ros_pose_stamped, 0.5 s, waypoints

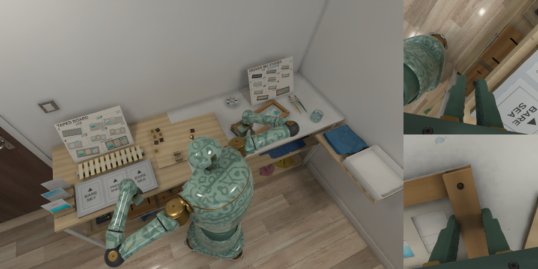R 206 -501 56, 2 -1 -100, 19 98 0, 29. L 342 328 146, 0 0 -100, 100 2 0, 14. Base. Camera -210 384 1382, 40 -42 -82, -74 -67 -1
right_pose: {position: {x: 0.2055, y: -0.5012, z: 0.0558}, orientation: {x: 0.093, y: 0.996, z: -0.003, w: 0.009}}
right_gripper: {position: 0.0294}
left_pose: {position: {x: 0.3424, y: 0.3279, z: 0.1464}, orientation: {x: -0.699, y: -0.715, z: -0.002, w: 0.000}}
left_gripper: {position: 0.0139}
base: {forward: 0.0000, left: 0.0000, turn_left: 0.000}

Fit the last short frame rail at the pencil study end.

right_pose: {position: {x: 0.2052, y: -0.5014, z: 0.0528}, orientation: {x: 0.093, y: 0.996, z: -0.003, w: 0.009}}
right_gripper: {position: 0.0000}
left_pose: {position: {x: 0.3427, y: 0.3279, z: 0.1463}, orientation: {x: -0.699, y: -0.715, z: -0.002, w: 0.000}}
base: {forward: 0.0000, left: 0.0001, turn_left: 0.000}
